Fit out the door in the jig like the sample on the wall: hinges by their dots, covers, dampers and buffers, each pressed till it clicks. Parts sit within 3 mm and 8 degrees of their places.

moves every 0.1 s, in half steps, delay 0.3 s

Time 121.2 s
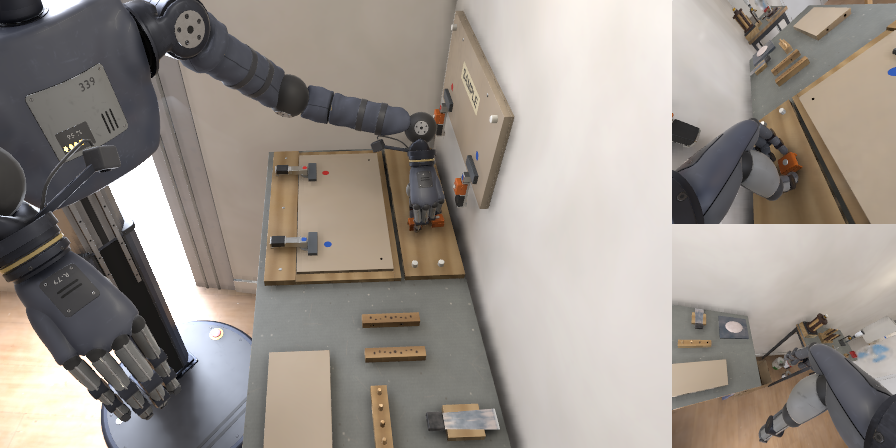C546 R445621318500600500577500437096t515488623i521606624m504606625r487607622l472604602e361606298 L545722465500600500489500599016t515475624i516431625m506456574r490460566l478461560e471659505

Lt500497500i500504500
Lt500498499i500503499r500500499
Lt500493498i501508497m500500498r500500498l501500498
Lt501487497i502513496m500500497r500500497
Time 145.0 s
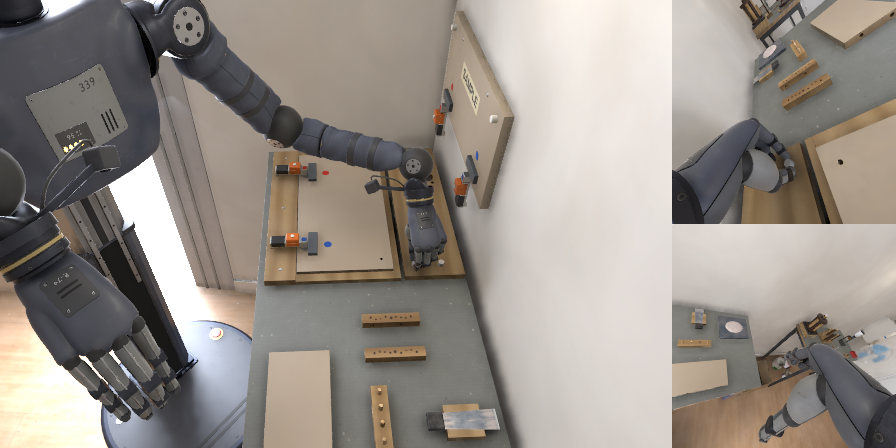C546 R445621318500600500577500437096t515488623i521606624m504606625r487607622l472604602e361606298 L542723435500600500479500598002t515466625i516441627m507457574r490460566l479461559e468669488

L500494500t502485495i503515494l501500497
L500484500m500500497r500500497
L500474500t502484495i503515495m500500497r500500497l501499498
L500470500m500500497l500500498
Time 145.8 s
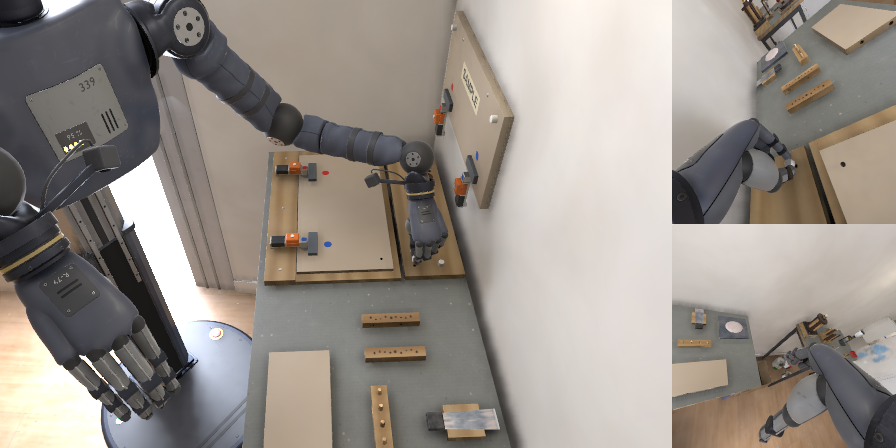C546 R445621318500600500577500437096t515488623i521606624m504606625r487607622l472604602e361606298 L541717435500600500479500598000t515465624i518442626m507457568r490460560l479460555e467668491

L426506518e438514532
L455520512
L481526503m500499498r499499499l500499499
L497518499
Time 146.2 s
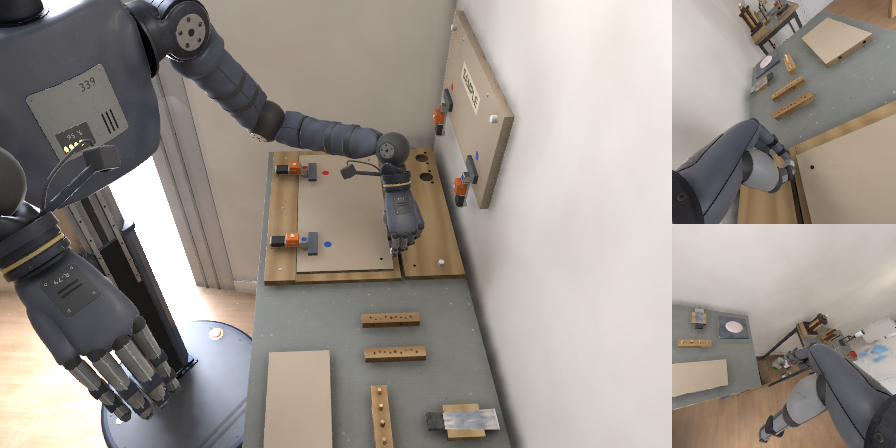C546 R445621318500600500577500437096t515488623i521606624m504606625r487607622l472604602e361606298 L528715439500600500479500598001t515465624i516442626m507457565r491459558l479460552e457671497

L502506499
Lm500499500r500499499
hold
hold
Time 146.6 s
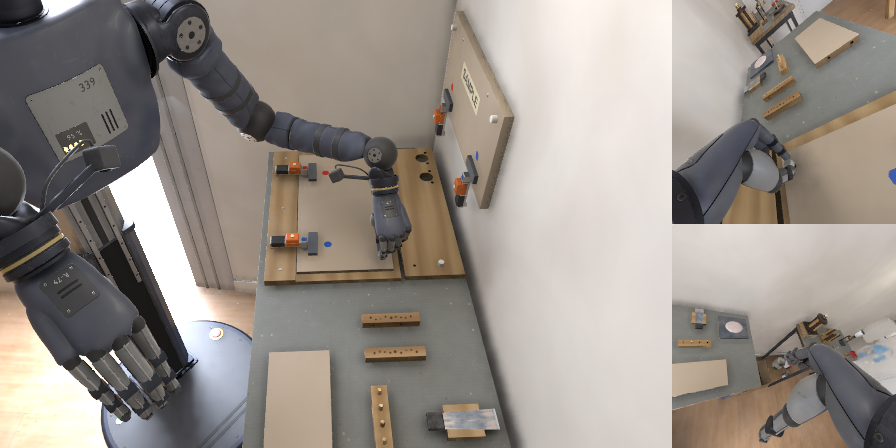C546 R445621318500600500577500437096t515488623i521606624m504606625r487607622l472604602e361606298 L524719439500600500479500598001t515465624i516442626m507456563r490458557l478459551e451672499

L500500500
L500502500
L500508500
L498512501
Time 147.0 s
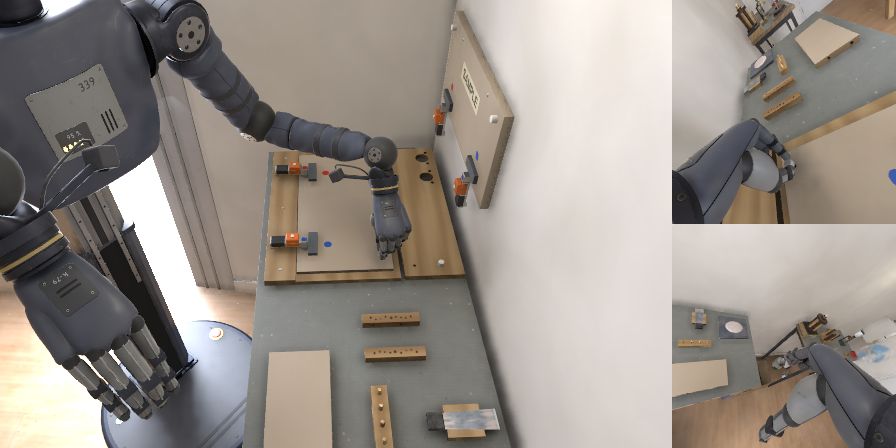C546 R445621318500600500577500437096t515488623i521606624m504606625r487607622l472604602e361606298 L524719439500600500479500598002t515465624i516442626m507455563r490458556l478458551e451672499

L498514501
L500514500
hold
hold
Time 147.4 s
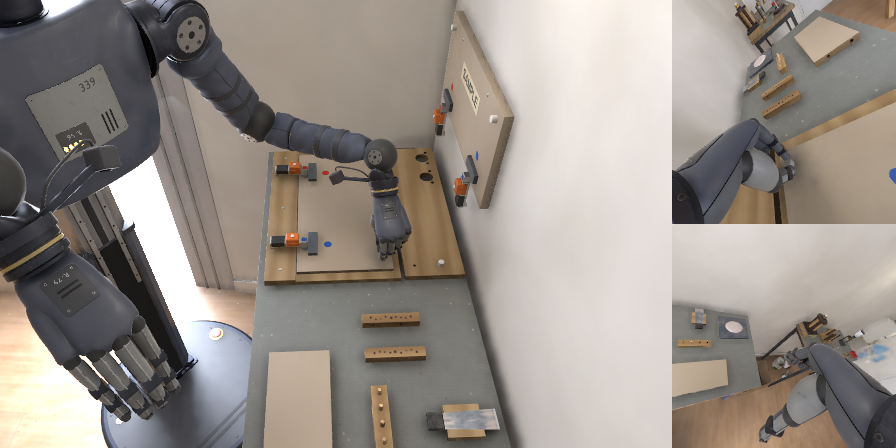C546 R445621318500600500577500437096t515488623i521606624m504606625r487607622l472604602e361606298 L524721439500600500479500598002t515465624i516442626m507455563r490458556l478458551e451672499

hold
Lt501493498i501508497
L500498500t500501500i500501500
Lt500501500i500498500
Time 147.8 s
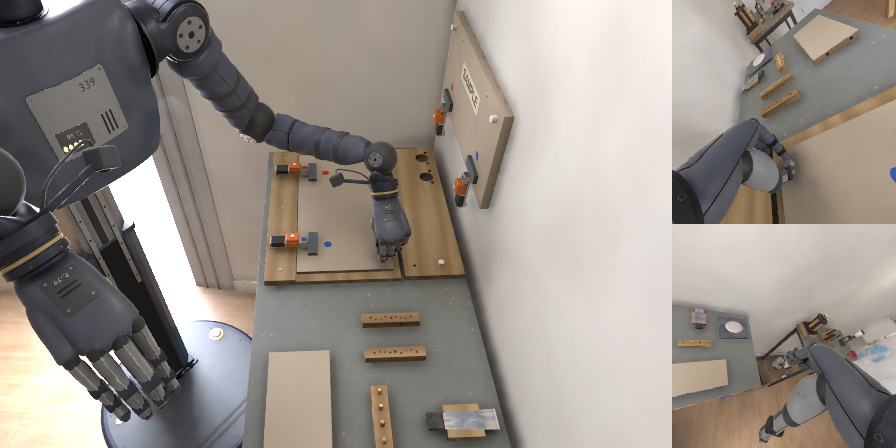C546 R445621318500600500577500437096t515488623i521606624m504606625r487607622l472604602e361606298 L524722439500600500479500598002t515465624i516443626m507455563r490458556l478458551e451673498

L500496500t500502500i500497500
L500486500t500503500i499496500
L499476498t500507500i499492500m500500502r500501502l500501501
L502478492t500505500i499494499m500502506r500503503l500501504
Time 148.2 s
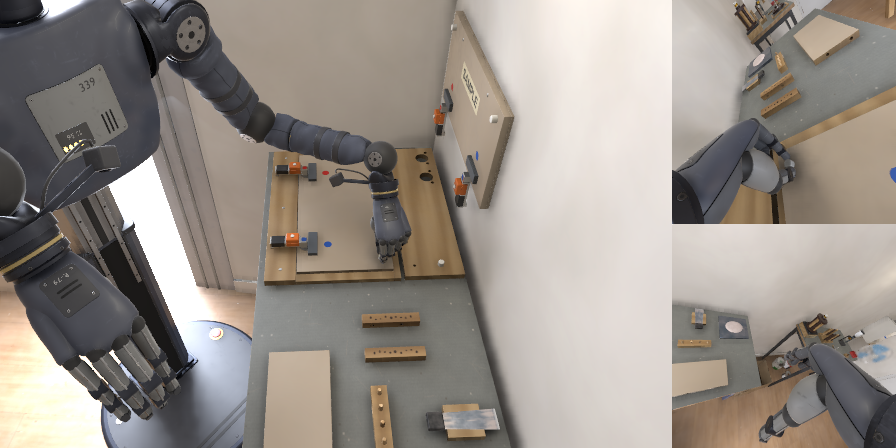C546 R445621318500600500577500437096t515488623i521606624m504606625r487607622l472604602e361606298 L524722439500600500479500598005t515467624i516441626m507455563r490458556l478458551e451673498

L504486483m500501504r500501506l500501503
L507494477m500502505r500501504l501501505
L506504475m500502504r500500503l501501504
L502512485r500500502l501501504
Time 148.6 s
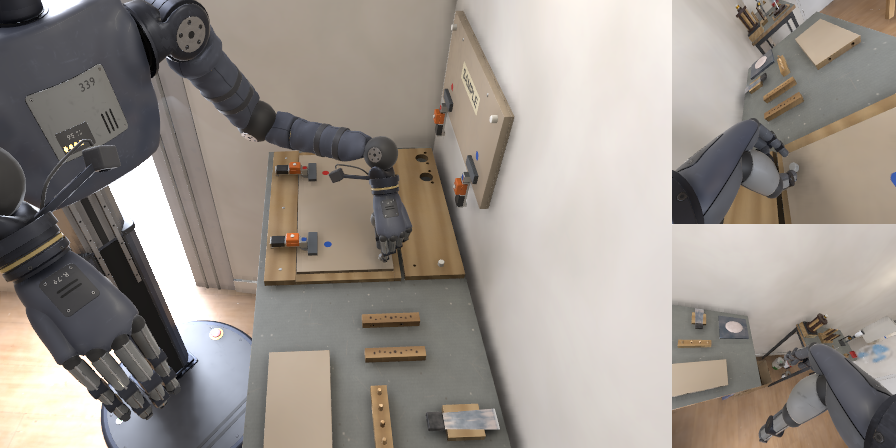C546 R445621318500600500577500437096t515488623i521606624m504606625r487607622l472604602e361606298 L524718438500600500479500598013t515473624i515434626m507456567r490460559l478460554e452672499

L500516496m499500502r500500502l500500502
L498520504m499499502r500500502l500500502
L499524506r500500502l500500501
L497534507i500501500m500499502r500500502
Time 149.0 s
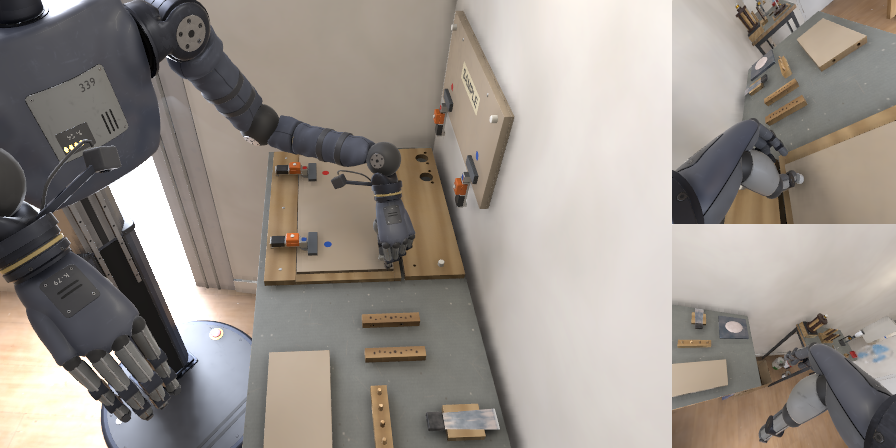C546 R445621318500600500577500437096t515488623i521606624m504606625r487607622l472604602e361606298 L525720434500600500479500598013t515473624i515433625m507458571r490460563l479461559e454673496

L497540507
L496542505
L497536502m500499501
L500506496t500503502
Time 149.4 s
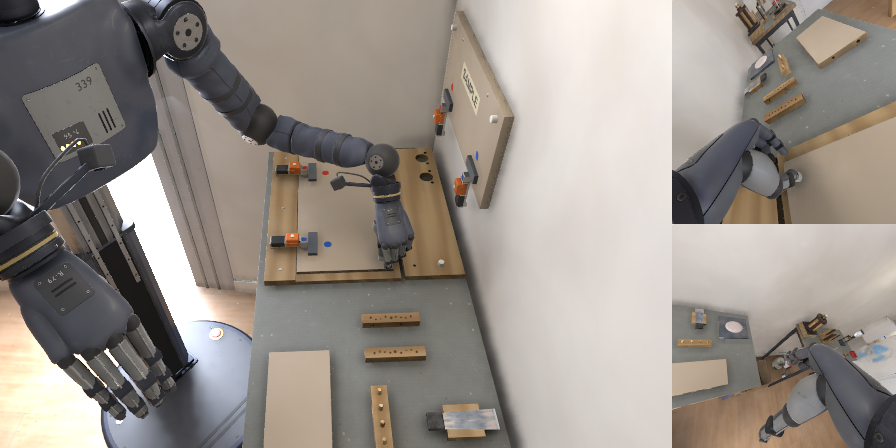C546 R444620318500600500577500437096t515488623i521606624m504606625r487607622l472604602e361606298 L525720435501600500478500598011t515471623i515433625m506457573r490460565l479461560e454673496

L502476492
L504470491t501504502
Lt500501500
Lt500499500
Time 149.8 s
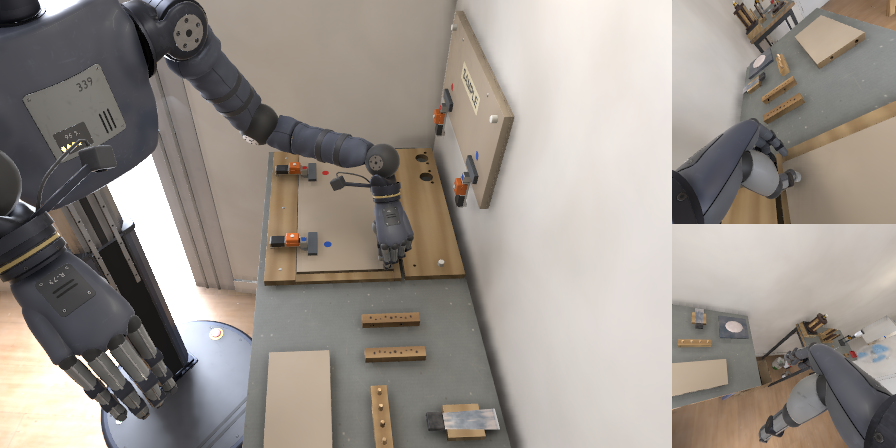C546 R445621318500600500577500437096t515488623i521606624m504606625r487607622l472604602e361606298 L525719434499600501479499598013t515473624i515433625m506456574r490460566l479461560e454673496

hold
L501498502
L506486501500494500500e497502495
L510474501500488500500
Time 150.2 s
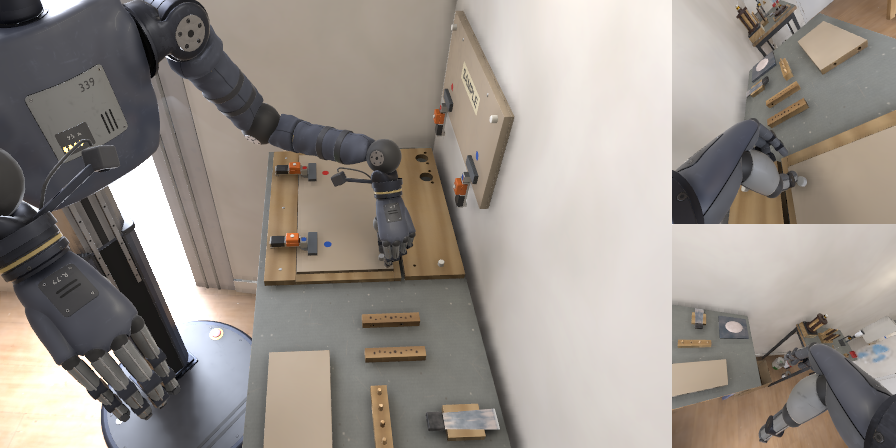C546 R444620318500600500577500437096t515488623i521606624m504606625r487607622l472604602e361606298 L524716434500600500479500598013t515473625i515434625m506456574r490460566l479461560e454672496

L514476500500478500500
L517484501500470500500
L522494501500464500500
L524500501500464500500
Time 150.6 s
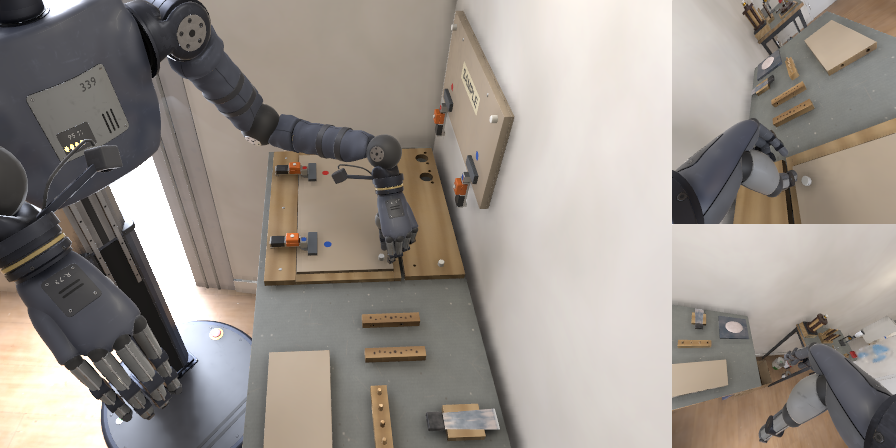C546 R445621318500600500577500437096t515488623i521606624m504606625r487607622l472604602e361606298 L527712434500600500470500595013t515473625i515434625m506456574r490460566l479461560e454673496

L525500503500464500500
L524500501500462500500
L524500501502462499500
L522500501502464499500
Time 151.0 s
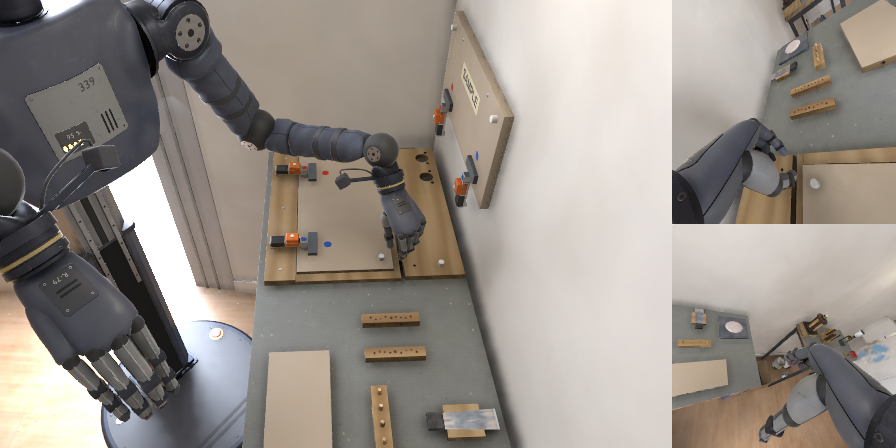C546 R445621318500600500577500437096t515488623i521606624m504606625r487607622l472604602e361606298 L531712434499600500446500584013t515473625i515434625m506456574r490460566l479461560e452675492

L522500501499464498500
L524500501499462498500
L524500501502462499500
L524500501502464499500e497510454
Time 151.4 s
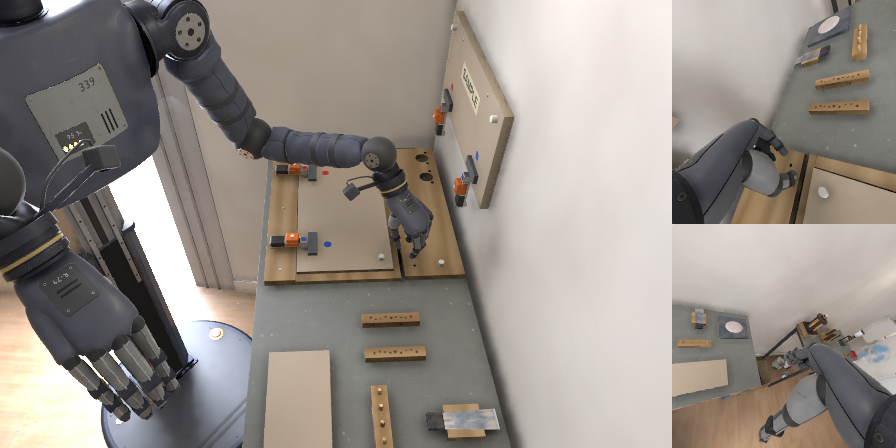C546 R445621318500600500577500437096t515488623i521606624m504606625r487607622l472604602e361606298 L536712434500600500427500569013t515473625i515434625m506456574r490460566l479461560e450676488

L523500502500464500500
L523500502500464500500
L523500502502464499500e508500471
L524500501502464499500e514496484
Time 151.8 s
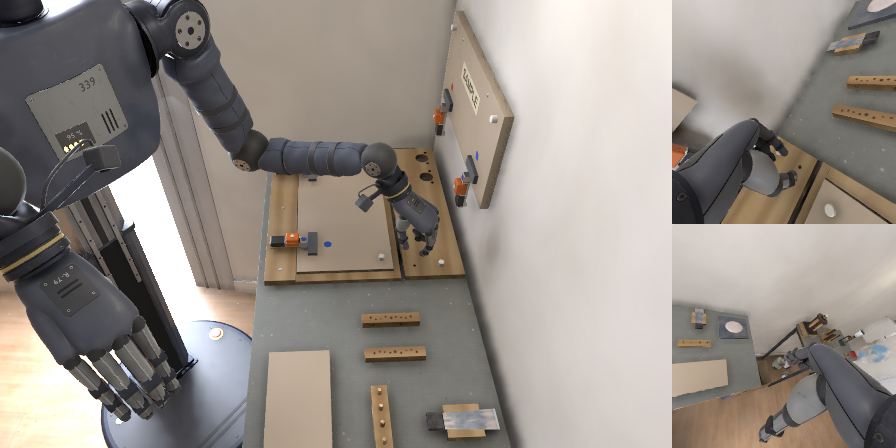C546 R445621318500600500577500437096t515488623i521606624m504606625r487607622l472604602e361606298 L542712435500600499410500543013t515473625i515434625m506456574r490460566l479461560e449679477

L524500501500462500500e520494490
L524500501500462500500e521494489
L523500502500464500500e519496478
L522500501500464500500e520494476
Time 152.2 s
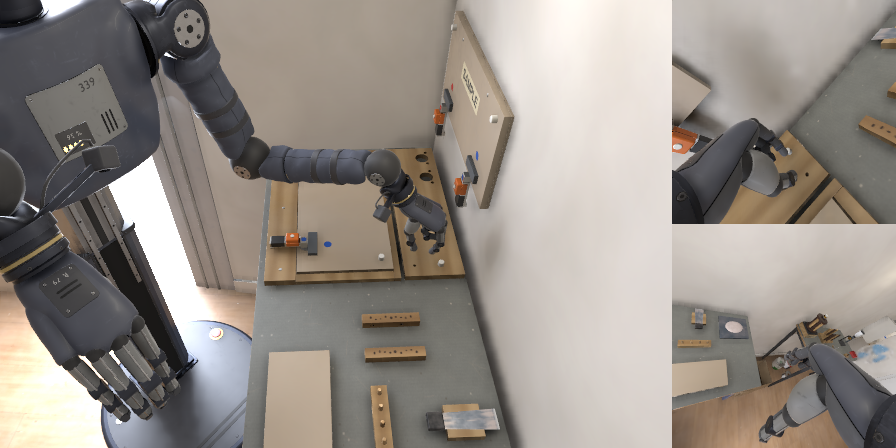C546 R445621318500600500577500437096t515488623i521606624m504606625r487607622l472604602e361606298 L547712435500600500401500517013t515473625i515434625m506456574r490460566l479461560e451678473

L523500500500462500500e525492480
L524500501502462499500e526490477
L524502501502464499500e527488479
L522506501500466500500e528488485
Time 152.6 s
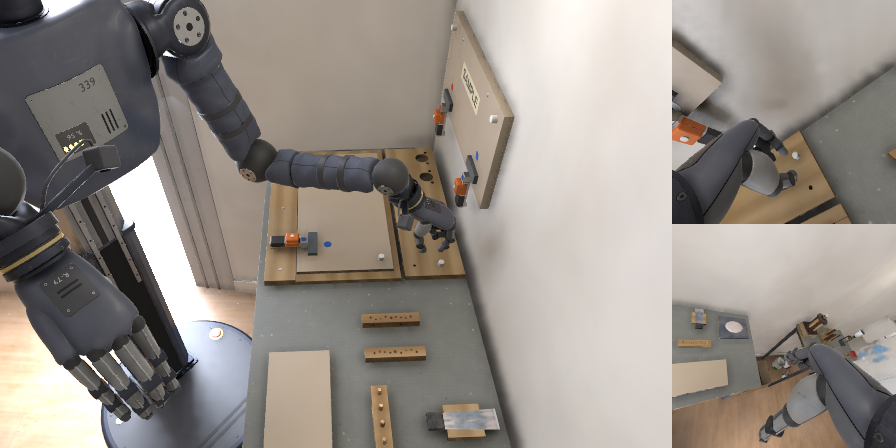C546 R445621318500600500577500437096t515488623i521606624m504606625r487607622l472604602e361606298 L551712435500600499400500493013t515473625i515434625m506456574r490460566l479461560e454678469

L517516504500474500500e522490486
L511524503500482500500e510494486
L504516500
hold
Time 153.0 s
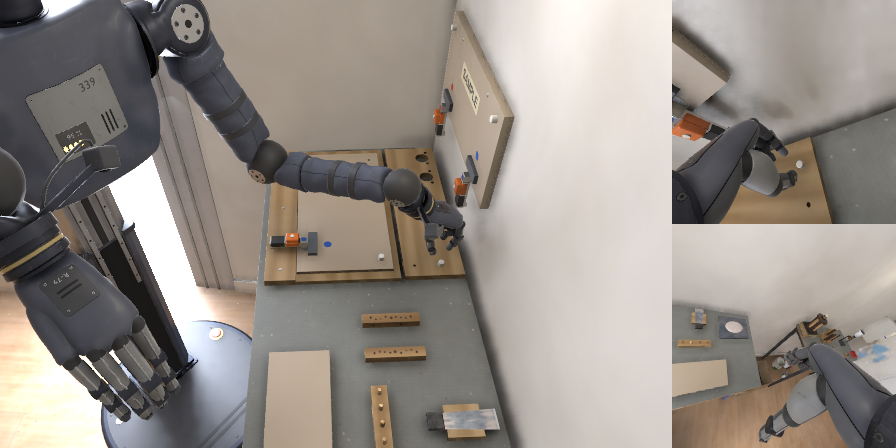C546 R445621318500600500577500437096t515488623i521606624m504606625r487607622l472604602e361606298 L557713436500600500406500466013t515473625i515434625m506456574r490460566l479461560e461675465

hold
L500516500
L500532500
L500538500
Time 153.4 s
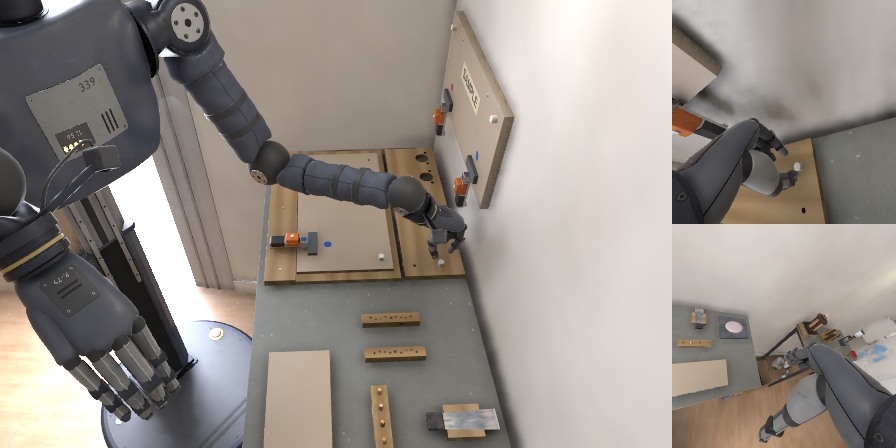C546 R445621318500600500577500437096t515488623i521606624m504606625r487607622l472604602e361606298 L557715436500600500407500463013t515473625i515434625m506456574r490460566l479461560e462674464

L500534500
L500520500
hold
L498500501
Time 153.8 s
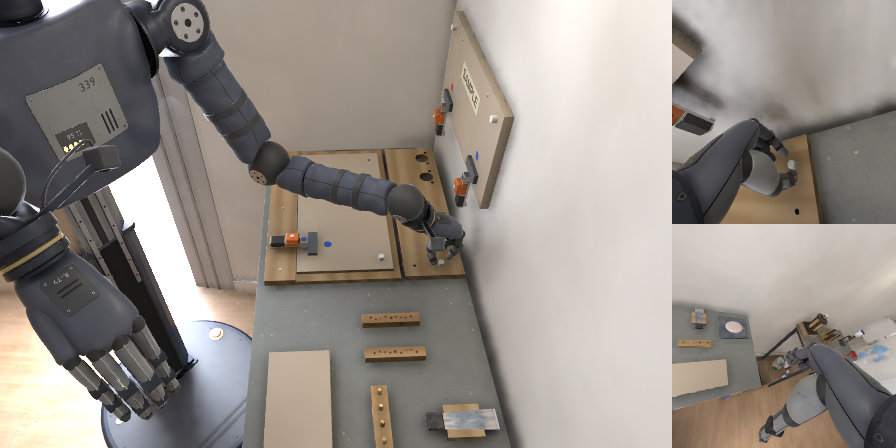C546 R445621318500600500577500437096t515488623i521606624m504606625r487607622l472604602e361606298 L557722436500600500407500463013t515473625i515434625m506456574r490460566l479461560e461675463

hold
Lt500495499i500504500
Lt500494499
Lt500494500i500505500
Li501505500
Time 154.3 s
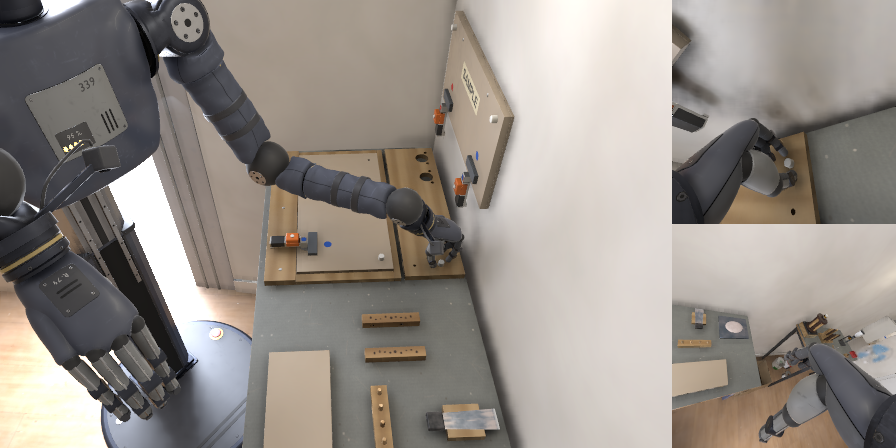C546 R445621318500600500577500437096t515488623i521606624m504606625r487607622l472604602e361606298 L557723436500600500407500463013t515473625i515434625m506456574r490460566l479461560e461675463

Lt500497500i501505500
Lt500495500i501505500
Lt500498499i500501499
Lt501493498i501506498m500500499r500500499l500500499
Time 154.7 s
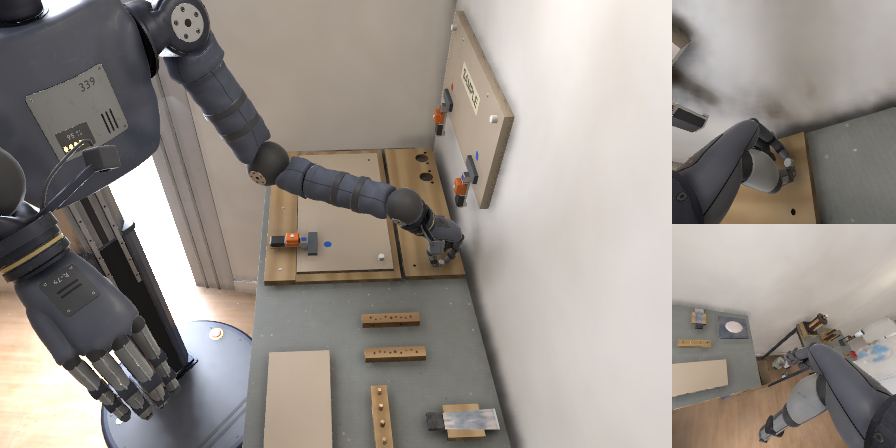C546 R445621318500600500577500437096t515488623i521606624m504606625r487607622l472604602e361606298 L557723436500600500407500463004t515467625i516439626m506456574r490460566l479461560e461675463

Lt501489496i501512496m500500497r500500497l500500497
Lt501486495i502514495l501500497
L500498500m500500497r500500497
L500488500i502514495m500500497r500500497l501499498
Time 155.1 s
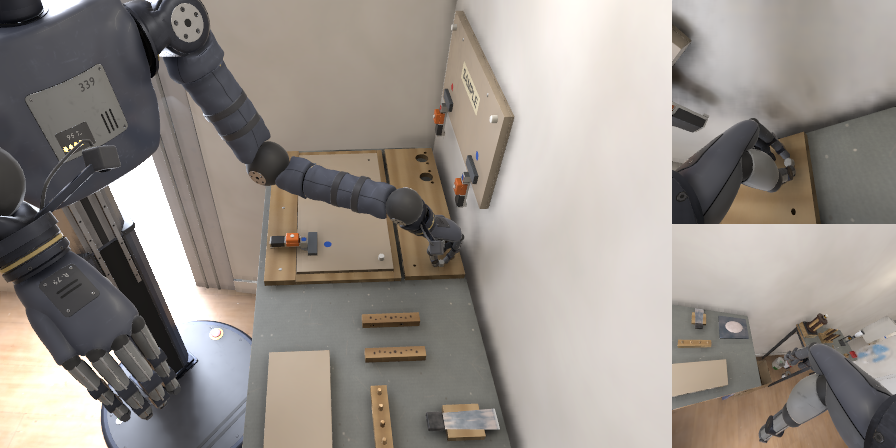C546 R445621318500600500577500437096t515488623i521606624m504606625r487607622l472604602e361606298 L557723436500600500407500463002t515465624i516441625m506456574r490460565l478461559e461675463

L500476500t502488496i502511496m500500497l501500498
L501468502t501493498i501507498m500500497r500500497l500500498
L497466507t501494499i501506499m500500497r500500497l500500498
L481472533m500500497r500499498
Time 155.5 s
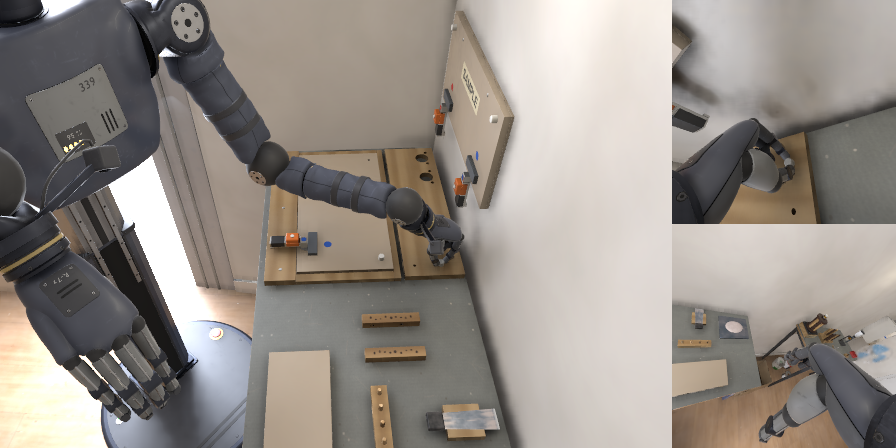C546 R445621318500600500577500437096t515488623i521606624m504606625r487607622l472604602e361606298 L557722436500600500407500463001t515465624i516442625m506456570r490460561l479460556e461675463

L464482563i501506498m500500497l500499499
L453492584t501493498i501507498r499498499l500499499
L449498591
L448500594t501492497i501507497l500499499
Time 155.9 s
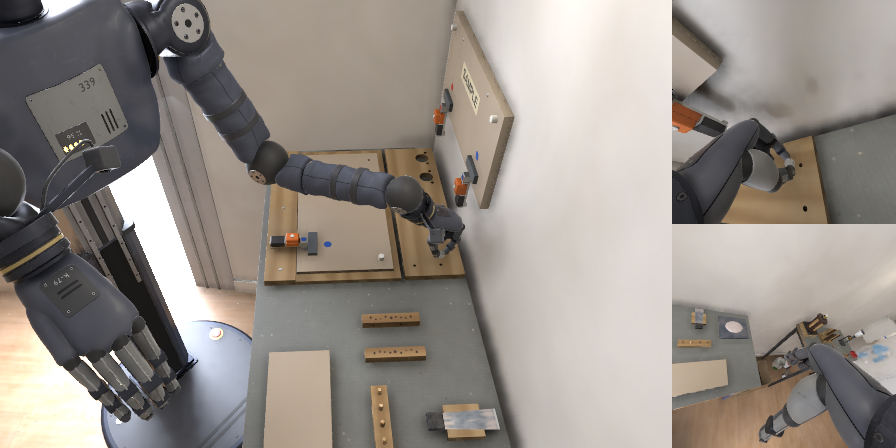C546 R445621318500600500577500437096t515488623i521606624m504606625r487607622l472604602e361606298 L555716440501600500407500463002t515465625i516441626m507456566r490460559l479460553e457676469

L450500593i501508497m500500499r500499499
L449500591
L450500593r500499499l500500499e443494571
L454500595
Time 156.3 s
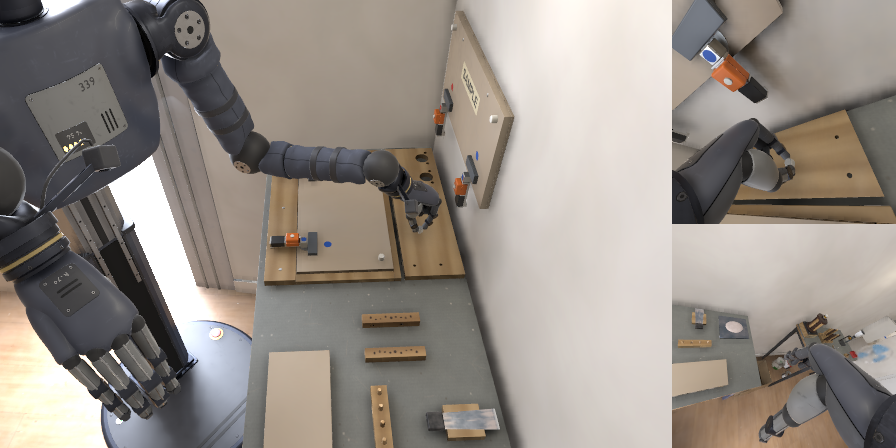C546 R445621318500600500577500437096t515488623i521606624m504606625r487607622l472604602e361606298 L545715457501600500407501463002t515465624i516441626m507456565r490458558l478459553e448679479

L457500598
L461500600
L467500601
L471500601
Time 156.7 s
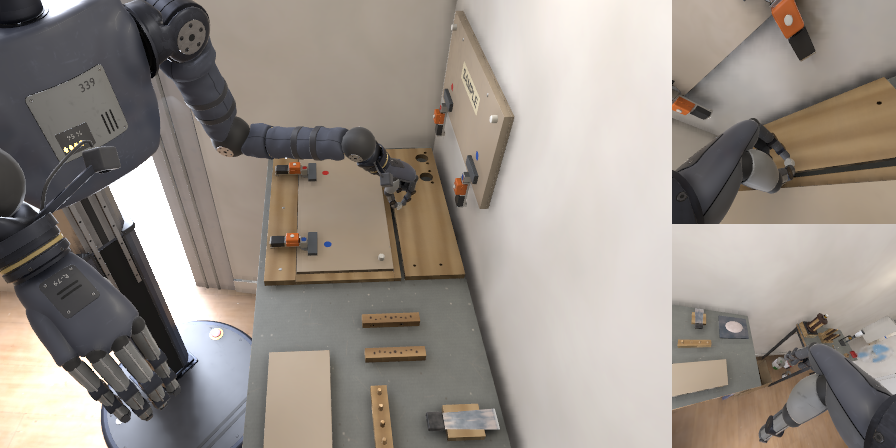C546 R445621318500600500577500437096t515488623i521606624m504606625r487607622l472604602e361606298 L535715477501600500407501463002t515465624i516441625m507456564r490457557l478459552e435678494

L474500601
L475500603
L477500602
L476500600t501492498m500499499e474462549
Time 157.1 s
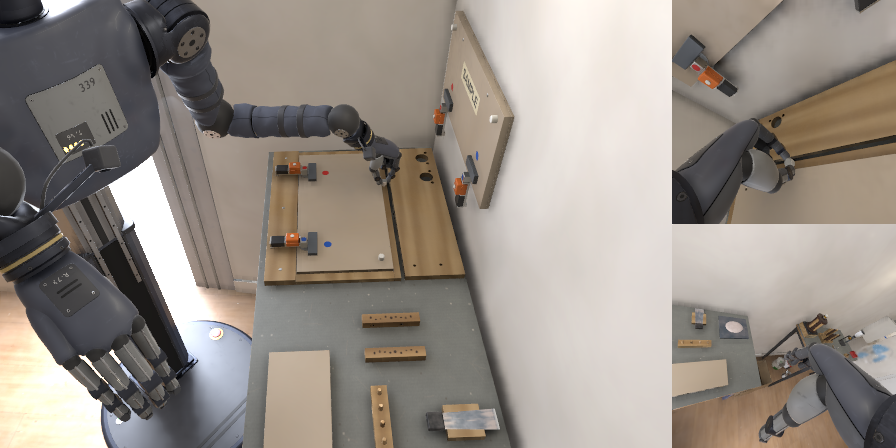C546 R445621318500600500577500437096t515488623i521606624m504606625r487607622l472604602e361606298 L527715499501600500407500463002t515465624i516441625m507456564r490457557l478459551e425673506

L477504592t501491497i501509497r500500499
L485516563
L492528533t501490497
L497520511t502489497i502511496
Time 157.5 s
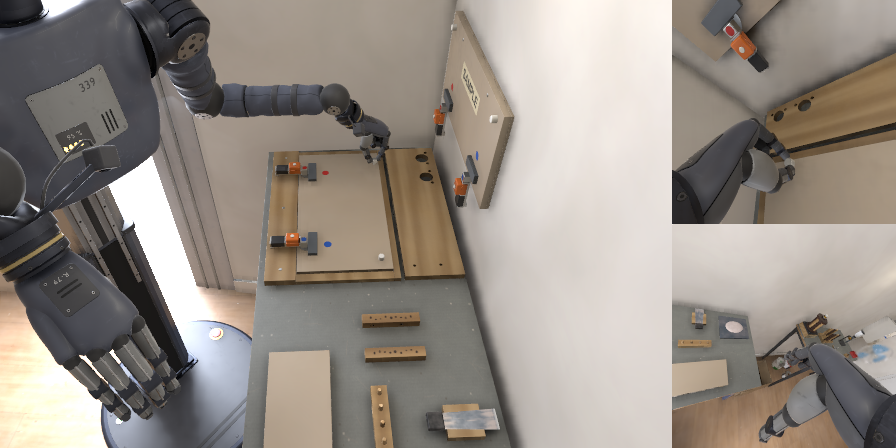C546 R445621318500600500577500437096t515488623i521606624m504606625r487607622l472604602e361606298 L522715520500600500407500463002t515465624i516441625m507455564r490457557l478459551e419666517

L498508501t501494499i501507498
Li501506498r500500501
Lm500501501l501500501
L500500500
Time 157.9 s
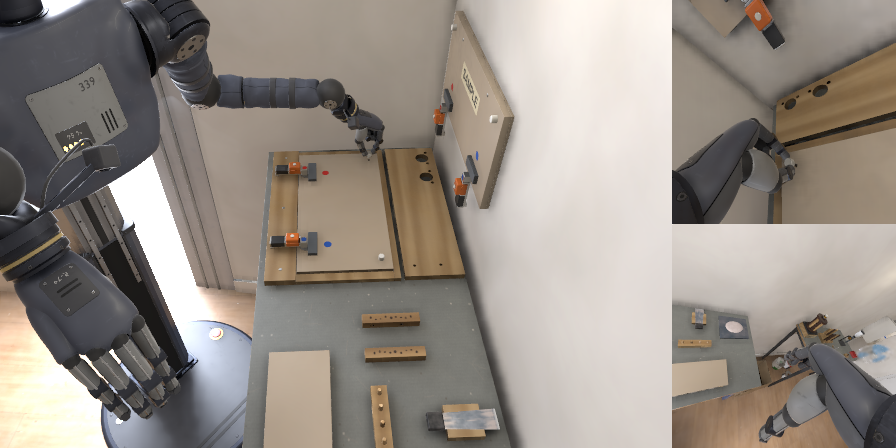C546 R445621318500600500577500437096t515488623i521606624m504606625r487607622l472604602e361606298 L520719530500600500407500463002t515465624i516441625m507455563r490457556l478459551e417663520

L501502502r500500501
L501506502
L500510500
L498514501
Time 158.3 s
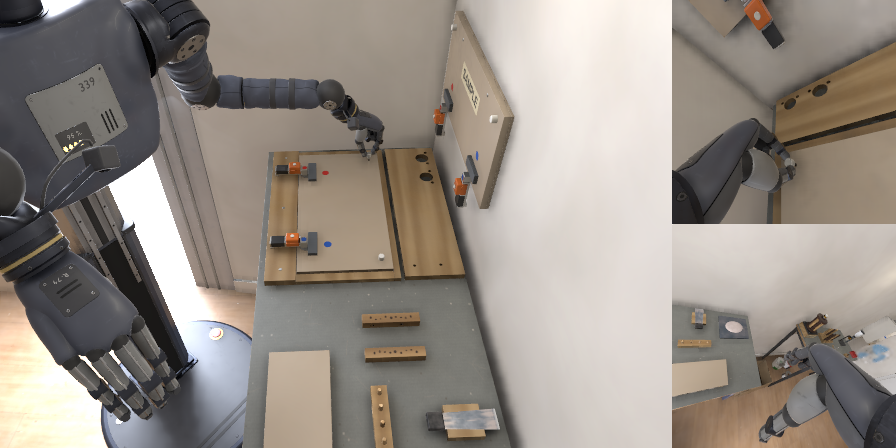C546 R445621318500600500577500437096t515488623i521606624m504606625r487607622l472604602e361606298 L520719530500600500407500463002t515465624i516441625m507456564r490457557l478459552e417664519

L498514501
L500512500
L500508500
hold
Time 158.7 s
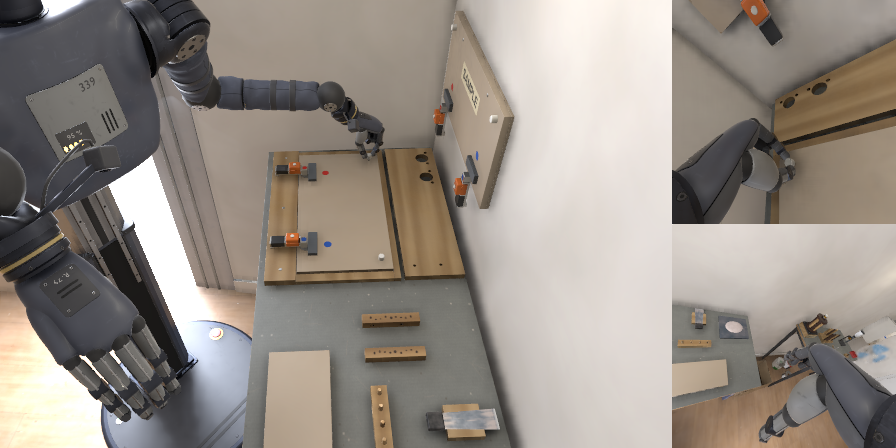C546 R445621318500600500577500437096t515488623i521606624m504606625r487607622l472604602e361606298 L520721530500600500407500463002t515465624i516441625m507456564r490457558l479459552e417664519

Lt501493498m500500501
Lt501491497i501508497r500500499
Lt501495499i501505499m500499500
L500500500t500499500i500502500m500500499r499500500
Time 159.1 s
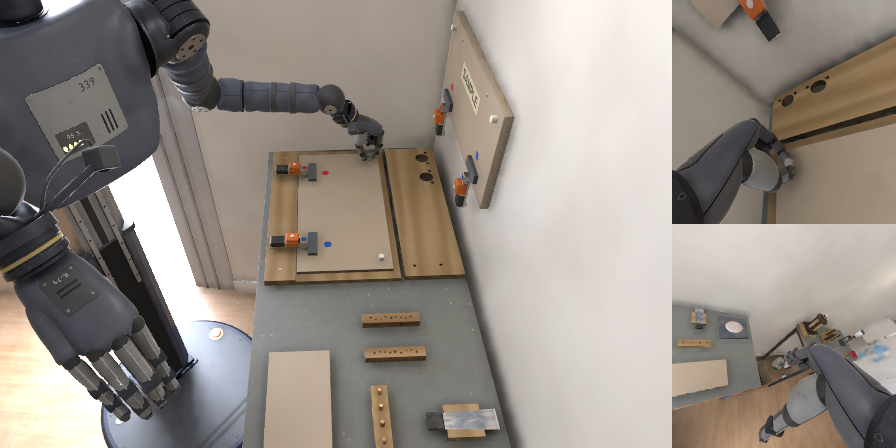C546 R445621318500600500577500437096t515488623i521606624m504606625r487607622l472604602e361606298 L520723530500600500407500463002t515465624i516441625m507456564r490457558l479459552e417664518

Lt500501500i500499500r500500501
L500498500t500502500i500498500
L500496500t500504500i500497500
L501484502t500505500i499496500
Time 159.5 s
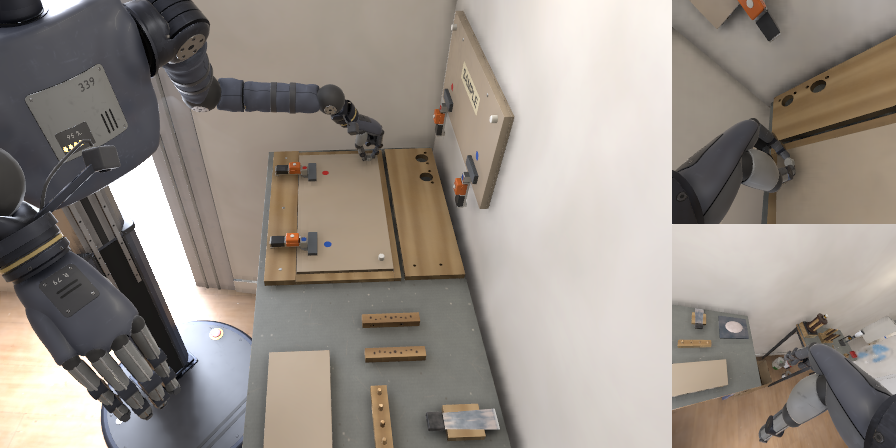C546 R445621318500600500577500437096t515488623i521606624m504606625r487607622l472604602e361606298 L520722530500600500407500463003t515466625i516440626m507455564r490458558l478459552e417664518

L503474501t500506500i499496500m500500502r500500502l500502502
L509474504t500504500m500501507r500500503l501502503
L518484505t500502500i500498500r500502506l501502503
L524496508l501502503
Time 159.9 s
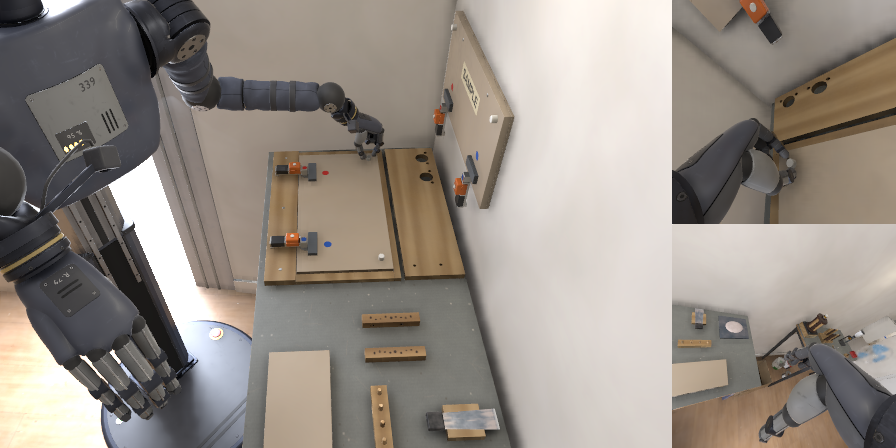C546 R445621318500600500577500437096t515488623i521606624m504606625r487607622l472604602e361606298 L520720530500600500407500463010t515471625i515436625m507456564r490458559l479459553e417664519

L524504508m499499503l500500502
L515510505m499500502r500500502l500500502
L506514501m500500502r500500502
L497520499m500500502l500500502
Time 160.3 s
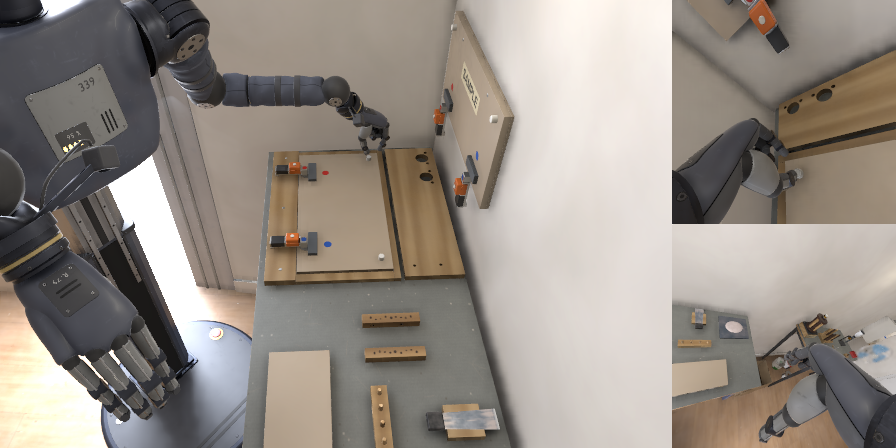C546 R445621318500600500577500437096t515488623i521606624m504606625r487607622l472604602e361606298 L524718531500600500407500463013t515473625i515434625m507457571r490459564l479462556e420663520

L494524499m500500502
L492532498
L493540500
L494542501
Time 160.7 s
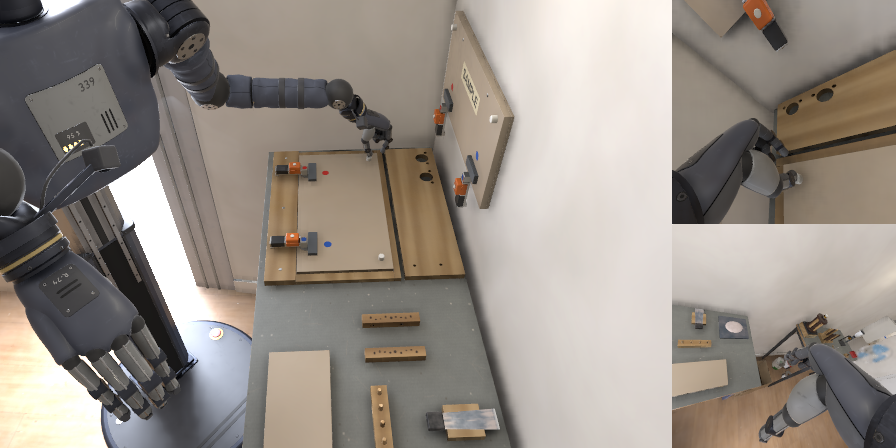C546 R445621318500600500577500437096t515488623i521606624m504606625r487607622l472604602e361606298 L525720532501600500407501463012t515472624i515434626m506457573r490459566l479461559e422664520

L495536503
L503506508t502505502
L508476509t502506502
L510470505t501507502
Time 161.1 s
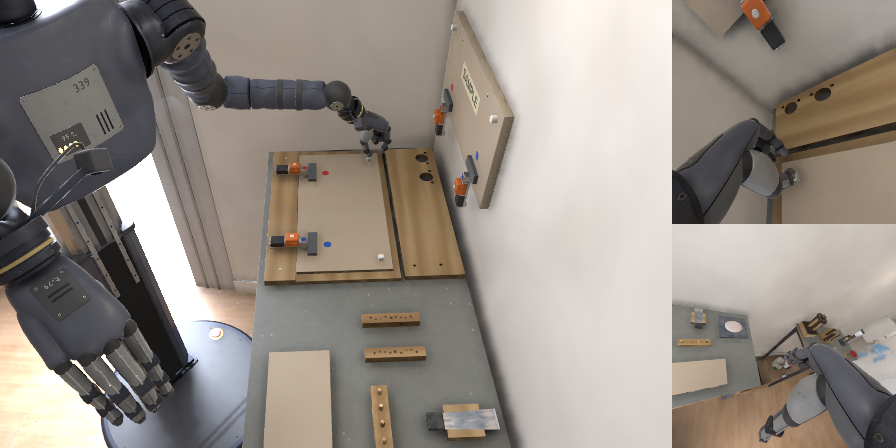C546 R444621317500600500577500437096t515488623i521606624m504606625r487607622l472604602e361606298 L524720531501600500407501463009t514469623i515434626m506457574r490459566l479461559e422664520

L503480501t500501500
Lt499499500
hold
L500498500t500502500i500496500
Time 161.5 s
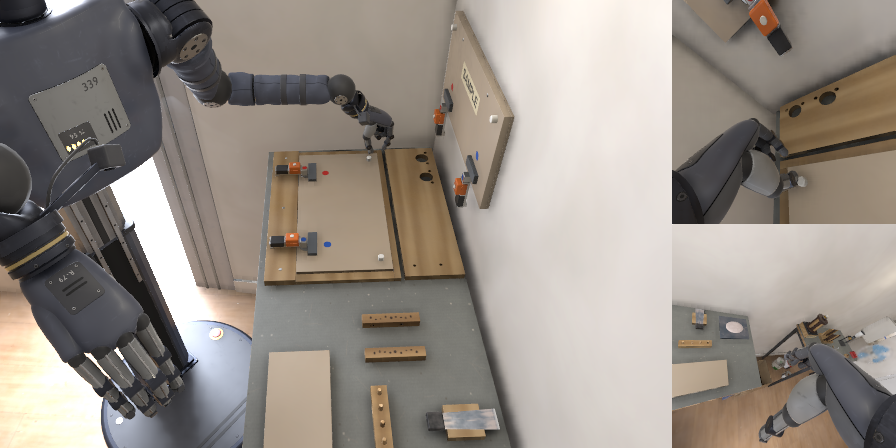C546 R446621319500600500578500437096t515488623i521606624m504606625r487607622l472604602e361606298 L526717532500600500407500463015t516475625i515434626m506457574r490459566l479461559e423663521

L501484502t500511500i500488500
L498464501t500519500i500480500
L490446495t500525500i500475500
L476438489t500527499i500474499
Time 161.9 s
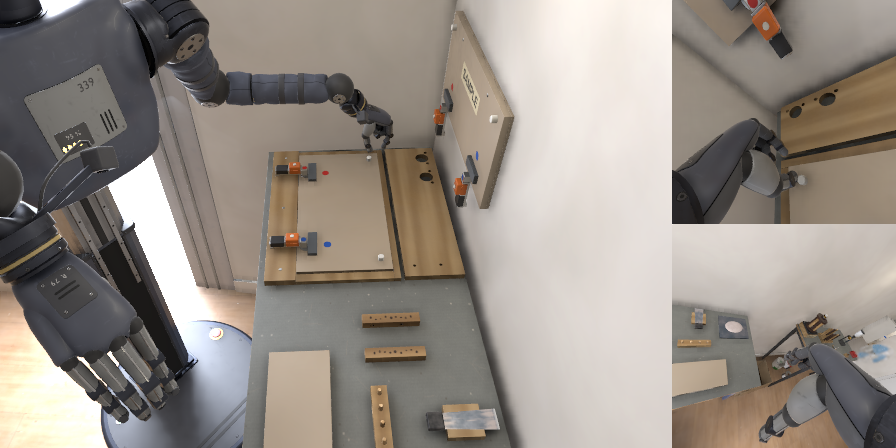C546 R445621318500600500577500437096t515488623i521606624m504606625r487607622l472604602e361606298 L526715532500600500407500463019t515477625i515429626m506457574r490459566l479461559e422663521

L461436482t500521498i500481498
L450440477
L445442476
L442444475
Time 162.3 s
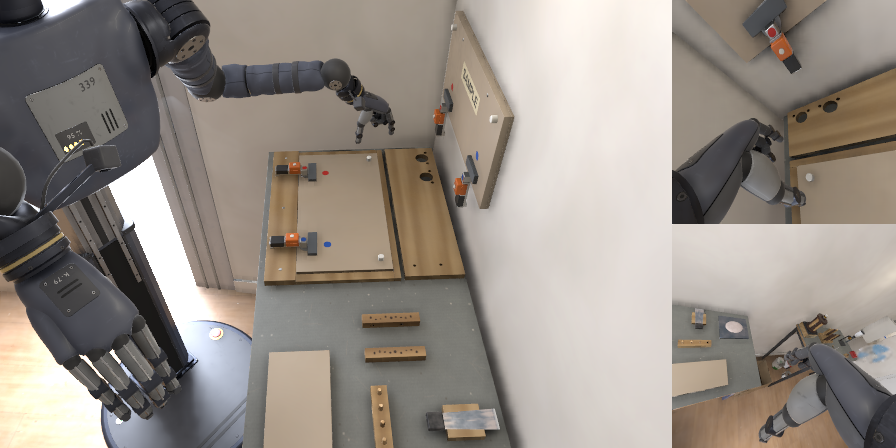C546 R445621318500600500577500437096t515488623i521606624m504606625r487607622l472604602e361606298 L521703530501600500407501463066t515508624i515397625m506457574r490459566l479461559e418660524

L441444473e450480508
L444446474e454478505
L454456479
L467468485
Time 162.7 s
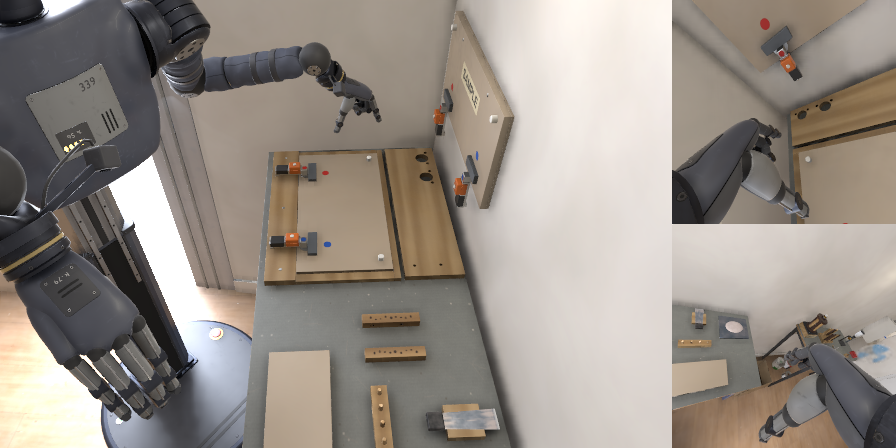C546 R445621318500600500577500437096t515488623i521606624m504606625r487607622l472604602e361606298 L510692525501600500407501463071t515512623i515395624m506457574r490459566l479461559e409658524

L483486492
L494496499
L500500500
hold
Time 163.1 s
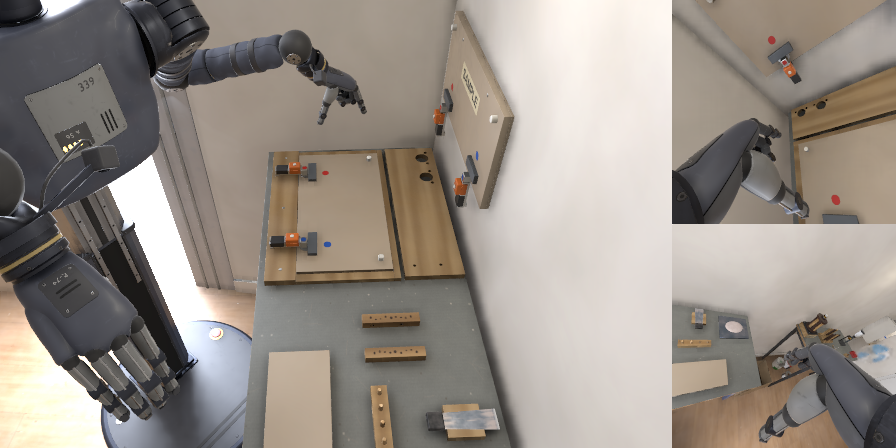C546 R445621318500600500577500437096t515488623i521606624m504606625r487607622l472604602e361606298 L501683521501600500407501463071t515512623i515395624m506457574r490459566l479461559e401654524

hold
hold
hold
hold
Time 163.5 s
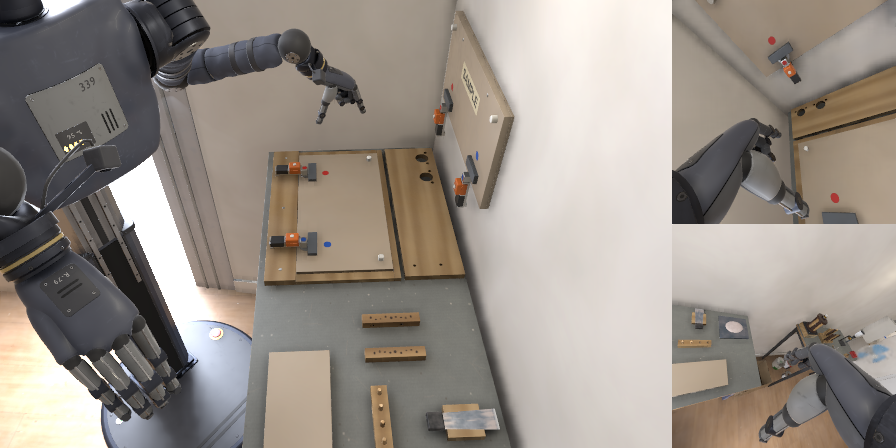C546 R445621318500600500577500437096t515488623i521606624m504606625r487607622l472604602e361606298 L501683521500600500407500463071t515512623i515395624m506457574r490459566l479461559e401654524

hold
hold
hold
hold
